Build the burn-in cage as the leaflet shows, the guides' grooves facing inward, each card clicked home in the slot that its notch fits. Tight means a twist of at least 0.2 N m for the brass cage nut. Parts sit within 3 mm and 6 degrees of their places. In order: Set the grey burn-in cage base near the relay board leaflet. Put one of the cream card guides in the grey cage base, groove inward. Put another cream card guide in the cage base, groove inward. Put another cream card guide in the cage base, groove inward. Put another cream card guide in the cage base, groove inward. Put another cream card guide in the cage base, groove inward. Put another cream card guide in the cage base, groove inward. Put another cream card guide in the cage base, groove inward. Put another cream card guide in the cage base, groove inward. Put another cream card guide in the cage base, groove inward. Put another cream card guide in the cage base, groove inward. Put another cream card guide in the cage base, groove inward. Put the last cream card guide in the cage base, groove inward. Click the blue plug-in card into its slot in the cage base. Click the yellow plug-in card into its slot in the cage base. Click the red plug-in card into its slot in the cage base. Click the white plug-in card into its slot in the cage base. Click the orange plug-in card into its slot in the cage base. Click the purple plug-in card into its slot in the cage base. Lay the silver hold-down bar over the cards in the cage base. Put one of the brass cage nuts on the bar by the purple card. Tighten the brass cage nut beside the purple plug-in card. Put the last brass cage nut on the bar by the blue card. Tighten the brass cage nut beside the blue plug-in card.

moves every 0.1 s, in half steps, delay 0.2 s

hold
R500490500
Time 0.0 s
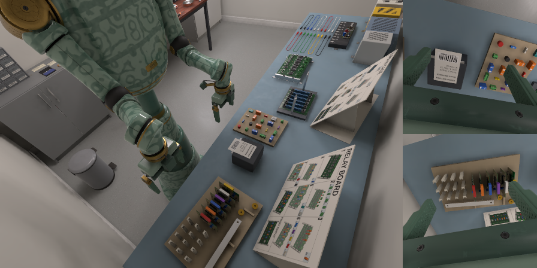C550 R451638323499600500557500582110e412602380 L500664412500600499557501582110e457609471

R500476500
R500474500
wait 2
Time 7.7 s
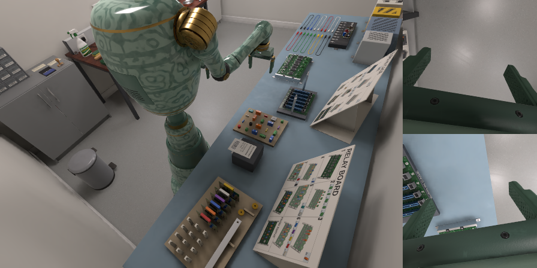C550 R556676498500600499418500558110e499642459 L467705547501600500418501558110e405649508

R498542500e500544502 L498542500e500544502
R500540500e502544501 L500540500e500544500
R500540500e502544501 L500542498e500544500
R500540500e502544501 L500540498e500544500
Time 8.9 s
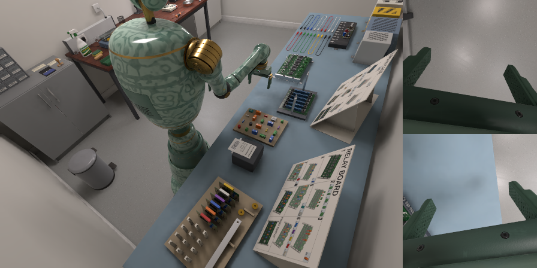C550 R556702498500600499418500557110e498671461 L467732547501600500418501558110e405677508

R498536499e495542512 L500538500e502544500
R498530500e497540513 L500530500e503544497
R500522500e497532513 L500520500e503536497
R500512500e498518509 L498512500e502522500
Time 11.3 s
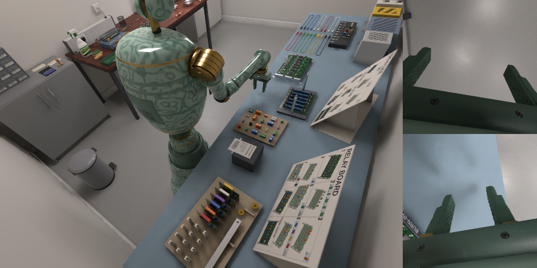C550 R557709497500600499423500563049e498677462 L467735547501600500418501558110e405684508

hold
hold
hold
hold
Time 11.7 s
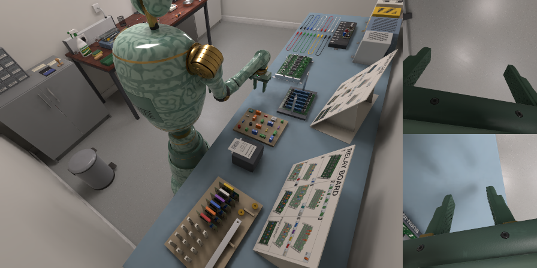C550 R557709497500600499423500563049e498675461 L466734547500600500418501558110e405681508

hold
R502488500500504500500
R507476496500512500500
R528458487500532500500e513482528
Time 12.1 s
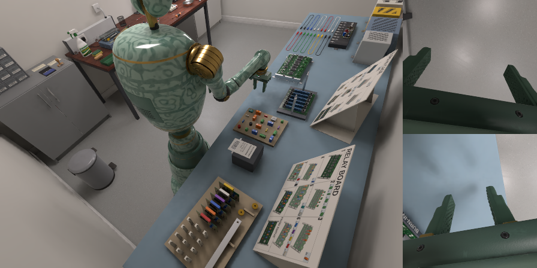C550 R557707497500600499424500565049e498675461 L467733547501600500418501558110e405681508

R550442478500550500500e514460560
R565438470500560500500e523446573
R572440466500564500500e537440567
R576442463500564500500e551436558
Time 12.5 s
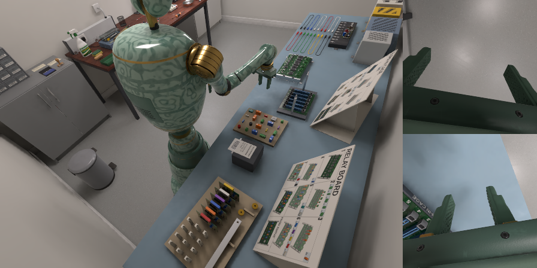C550 R568696492499600500453500588049e502668472 L467734547501600500418501558110e405681508

R579442463500566500500e559432548
R581446462498566499500e566432534
R581448462498566499500e569432523
R583450460500566498500e574434509
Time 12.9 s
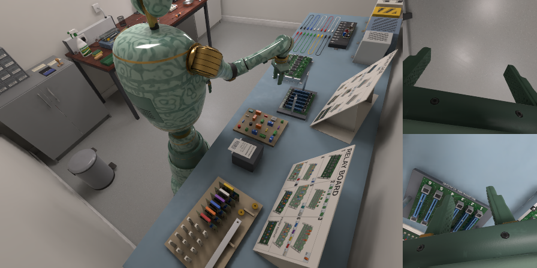C550 R585684485499600500499500600049e514653482 L467733547501600500418501558110e405681508

R583454460500564498500e577440494
R578462463500558498500e572452483
R566474468500548498500
R546492479500530498500
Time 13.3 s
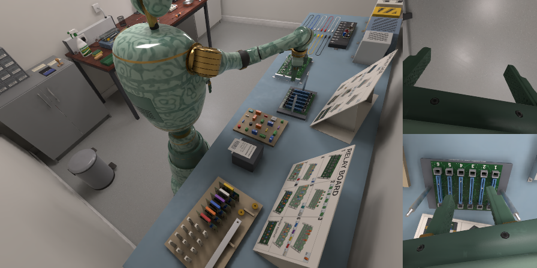C550 R601676477499600500542500591049e530641481 L467734547501600500418501558110e405681508

R528506487500516498500
R513508493
hold
R500500500
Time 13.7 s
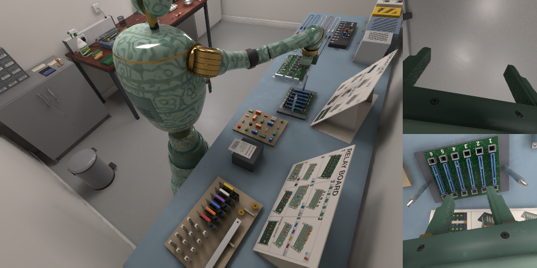C550 R607676474500600500552500585049e536640476 L467733547501600500418501558110e405681508

hold
hold
R500496500 L500504500
Re502502508 L500512498e500514500
Re504508516 L500522498e500526500
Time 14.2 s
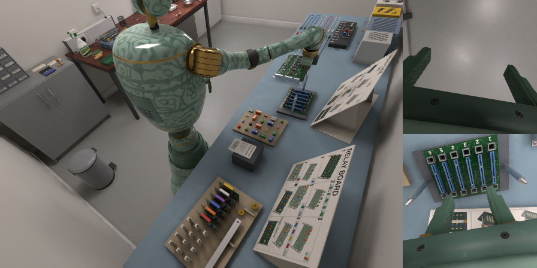C550 R607676475500600500552500586049e536640476 L467734547501600500418501558110e405681508

Re505512519 L500530500e502534500
Re505510521 L500532500e502536500
Re506510523 L498534500e500540500
Re506508525 L498536499e500542500
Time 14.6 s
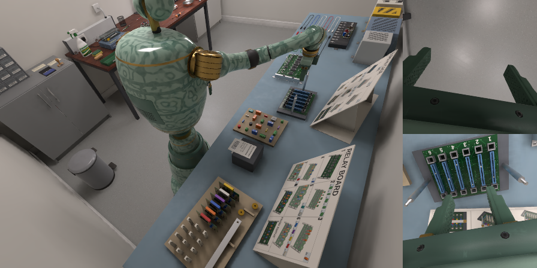C550 R607676475500600500552500586049e537642480 L467740547501600500418501558110e405688508

R500498498e506508523 L500534500e502540500
Re505506519 L500530500e502534500
R500500498e504506516 L500524500e500528502
Re502504510 L500516500e500520502
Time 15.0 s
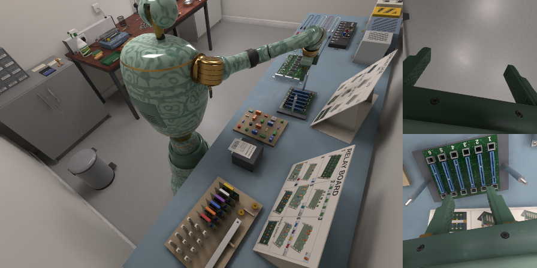C550 R607676475500600500552500586049e538644485 L467748547500600500418501558110e405696508

Le500510500
hold
hold
hold
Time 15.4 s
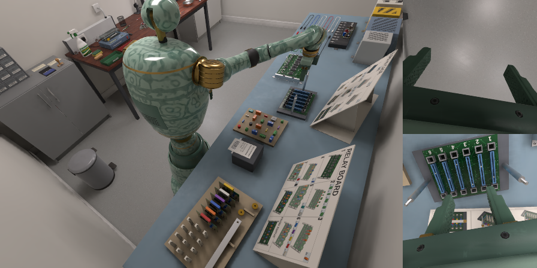C550 R607676475500600500552500586049e539645486 L467749547501600500418501558110e405699508

hold
R498518492500502500500e498508499
R498538484500504500500e495518497
R497554480500504500500e496532491
R497560480500504500500
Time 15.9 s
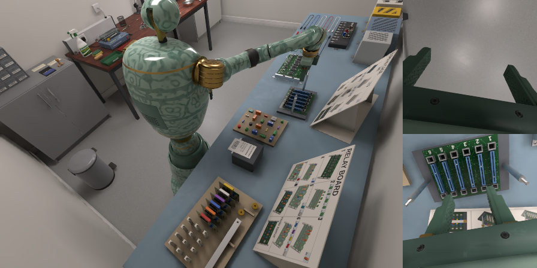C550 R607679474500600500552500585049e538646486 L467750547501600500418501558110e405699508

R499562486
R500564492500502500500
R500564498
R498562500
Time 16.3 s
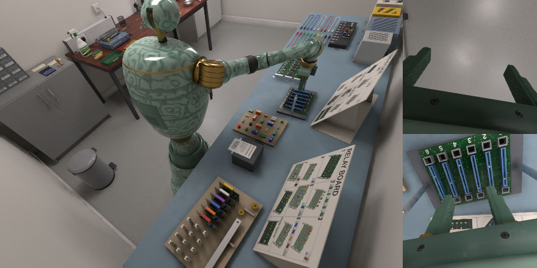C550 R606692470500600500555500584049e537656482 L467750547501600500418501558110e405699508

R498556500
R500546500
R500536500502500500500
R500530500
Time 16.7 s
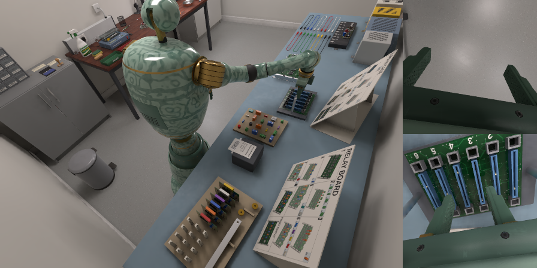C550 R606705470500600500555500584049e535664477 L467750547501600500418501558110e405699508

R500528498
R500528500
R500522500
R498514500
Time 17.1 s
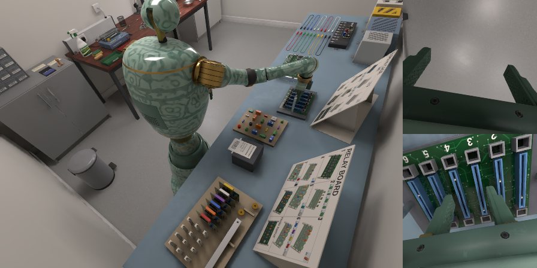C550 R606712470500600500555500584049e535667475 L467750547501600500418501558110e405699508

hold
hold
hold
R500498500500500500460
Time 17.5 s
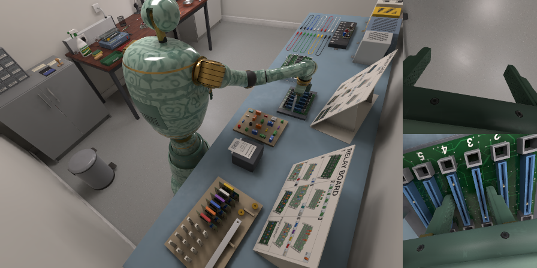C550 R606714470500600500555500584049e534668475 L467750547501600500418501558110e405699508

R500498498500500500460
R500498498500500500490
R500498498500500500490
R500498498500500500490
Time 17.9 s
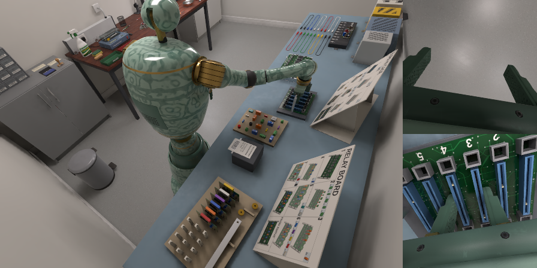C550 R606714470500600500555500584039e534668475 L467750547501600500418501558110e405699508

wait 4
R500480498
R500458498
R499416496500494498500
R500380498501486496500
R501374498501476496500
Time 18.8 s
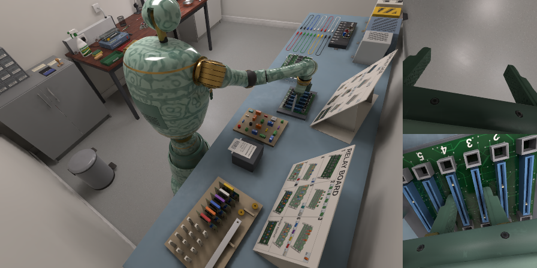C550 R606712470498600500554501584039e535666477 L467750547500600500418500558110e405699508

R501388496501468498500
R503406493501464498500
R501414494501464496500
R498422492499464496500
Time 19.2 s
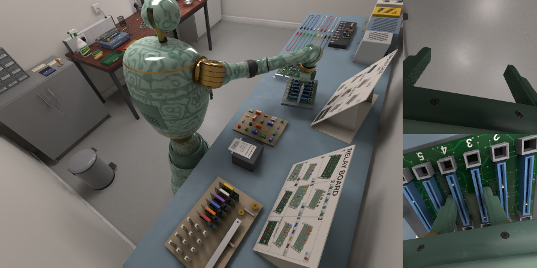C550 R606689469498600500531500595039e538652484 L467750547500600500418500558110e405699508

R499412494500464498500
R499418494500464498500
R499426494501464496500
R499438494501462498500
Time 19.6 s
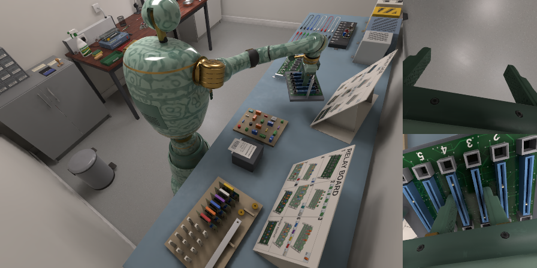C550 R606678468498600500507500600039e539639488 L467750547500600500418500558110e405699508

R499438494500462498500
R499440494500464498500
R496442493500464498500
R494444493501464498500
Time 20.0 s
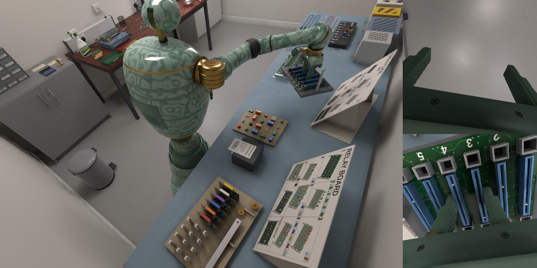C550 R607669467499600500478500598039e540630489 L467750547500600500418500558110e405699508

R496446493501464498500
R497448495500464498500
R497448495500464498500
R495450495500462498500
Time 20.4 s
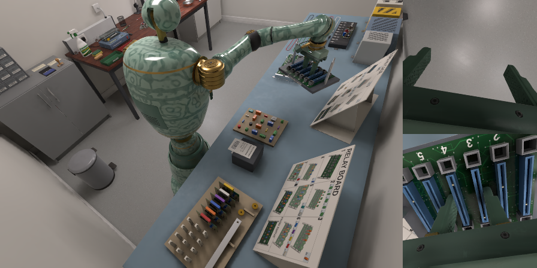C550 R607660465499600500448500585039e540621489 L467750547500600500418500558110e405699508

R496450493500464498500
R496450493500464498500
R496450493501464498500
R494452493500464500500
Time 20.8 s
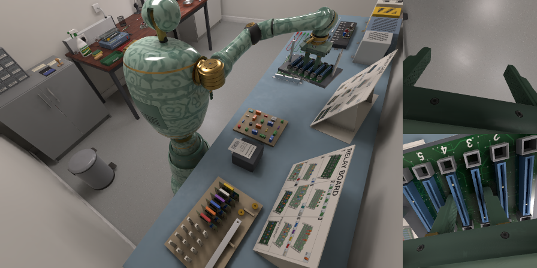C550 R607653464499600500426500567039e540612489 L467750547500600500418500558110e405699508

R494452493500464500500
R495454495500464498500
R495456495501464498500
R494458493500464498500
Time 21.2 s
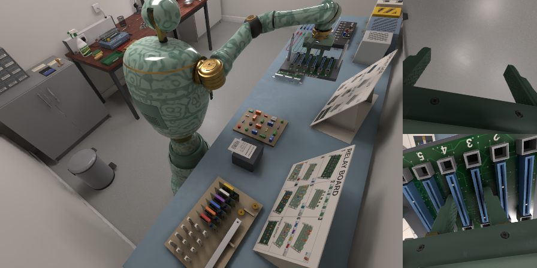C550 R607647463499600500410499543039e539604487 L467750547500600500418500558110e405699508

R496458493500466498500
R494464493500468498500e493462489
R495472495502474500500e495468489
R493482497500482500500e496478493
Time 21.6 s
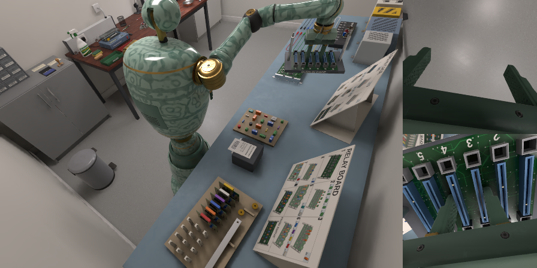C550 R607642461500600500401500516039e538597486 L467750547500600500418500558110e405699508

R495490497500490500500
hold
hold
R494482499500500498500
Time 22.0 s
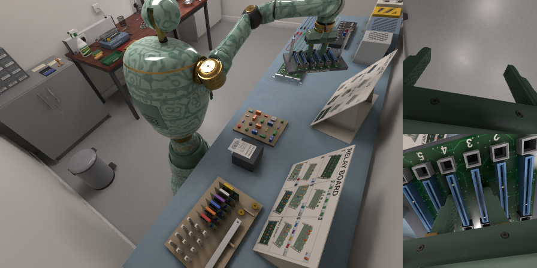C550 R606642461499600500400499507039e538595485 L467750547500600500418500558110e405699508

R494482499500498498500
hold
hold
hold
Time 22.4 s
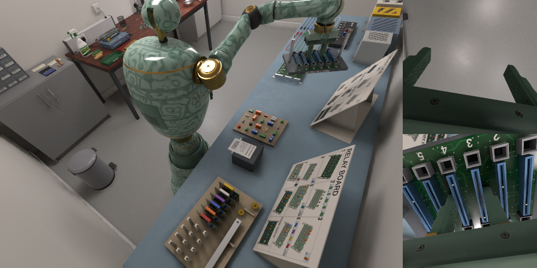C550 R606642461500600500400500506039e538596485 L467750547500600500418500558110e405699508

hold
R494482499
R491480498
R489478498
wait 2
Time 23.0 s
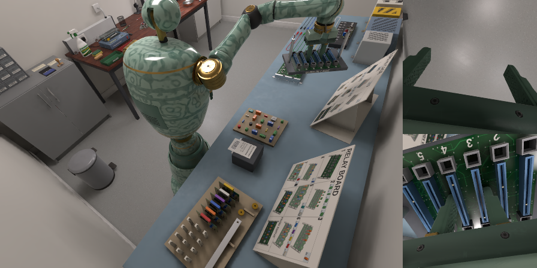C550 R606642461500600500400500506039e537595485 L467750547500600500418500558110e405699508

hold
B500500499
B502500491
B506501476
B510501461
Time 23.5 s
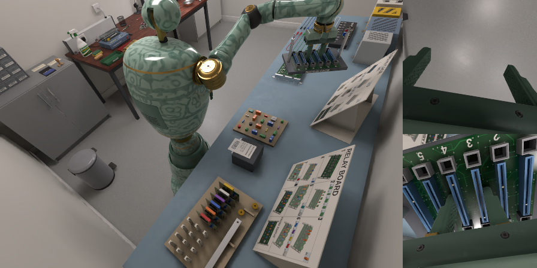C550 R606642460500600500400500507039e538595485 L468750547500600500419501558110e406699508

B512501448
B515501438
B517501431
B517501427
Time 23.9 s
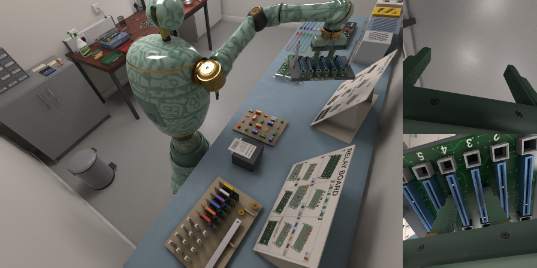C550 R608642439500600500402500522039e544595473 L484750545500600500428500570110e417699516

B517501426
B517501429
B516501435
B514501444
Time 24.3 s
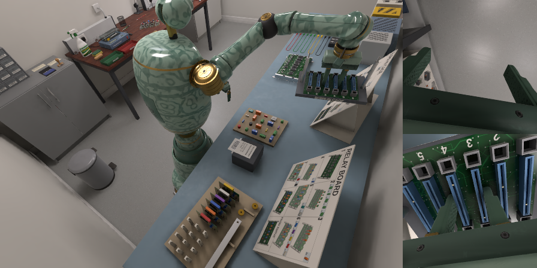C550 R605642403500600500410500544039e551595454 L510750536500600500447500585110e436699523

B511501455
R495482503 B507501469
B504500484
hold
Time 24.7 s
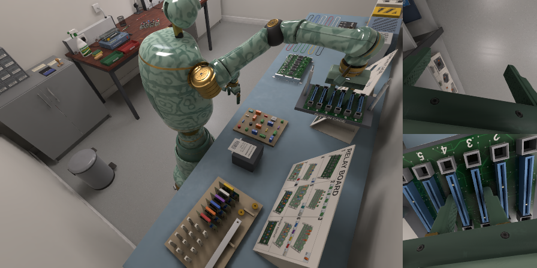C550 R601642387499600500416500554039e552595442 L521750529500600500457500590110e448699526

hold
hold
hold
hold
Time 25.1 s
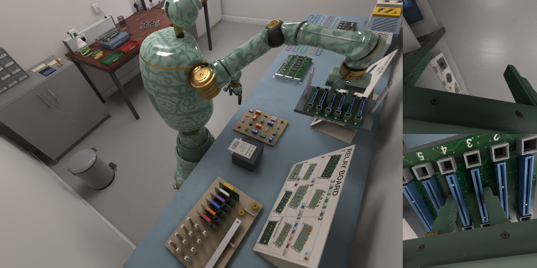C550 R600642386500600500416500555039e553595441 L522750529500600500458500591110e449699526

hold
R494484501
R495494503
R497508503
R497536503
R497560503
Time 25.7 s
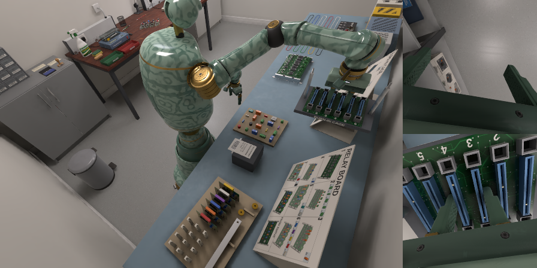C550 R600643386500600500416500555039e553597442 L522750529500600500458500591110e449699526

R495578503500500502500
R497582505
R497584505
R495584503e507562503
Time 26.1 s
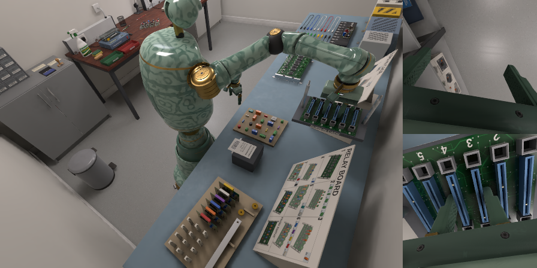C550 R601660386500600500417500555039e556610444 L522750529500600500458500591110e449699526

R495584503e502560501
R495582503500498502500e501558498
R495580503e501556494
R494582501500500502500e498556492
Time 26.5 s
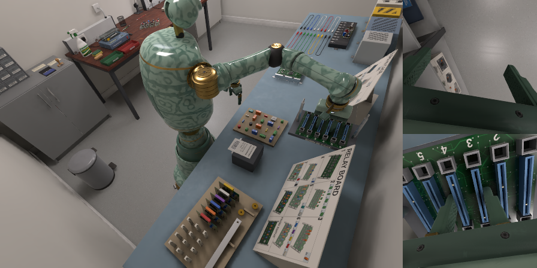C550 R601682387500600500416500555039e556625445 L522750529500600500458500591110e449698526

R496570501e498548490
R494558499e498540490
R494536499e498526492
R494518499e499514494
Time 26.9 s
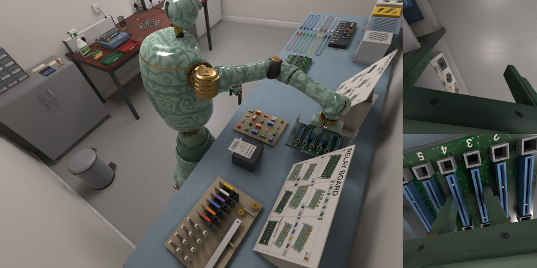C550 R601702387499600500416499554039e555638443 L522750529500600500458500591110e449699526

R496498501e501500496
Re502494500
Re502492501
Re502492501
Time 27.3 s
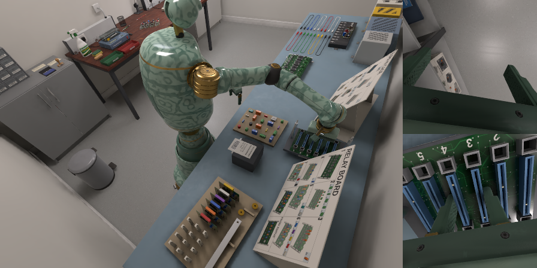C550 R601709387499600500416499554039e555641442 L522750529500600500458500591110e449698526

Re502490501
Re502490501
Re502492500
Re502492500
R498484500e502494500
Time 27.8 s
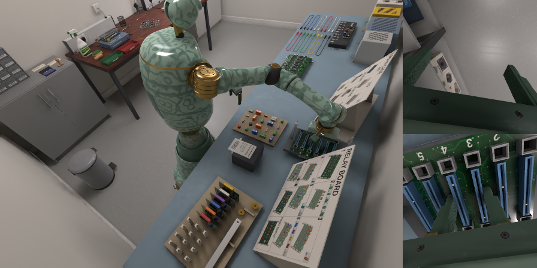C550 R601709387499600500416499555039e555641442 L522750529500600500458500591110e449699526

R496488501e502496500
R496492501e502498500
R496494501e502498500
R496492501e503498497
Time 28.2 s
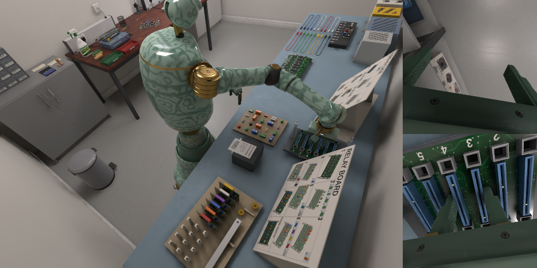C550 R601710387499600500416499555039e555641442 L522750529500600500458500591110e449699526

R498492500e501498498
R496492501e501498498
R496492501e502498500
R497492503e502498500
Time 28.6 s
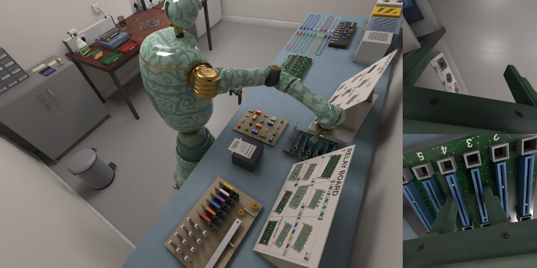C550 R601713387499600500416499555039e555643441 L522750529500600500458500591110e449699526

R499492502e502498500
R498492500e501498498
R496492501e501498498
R496494501e501498498
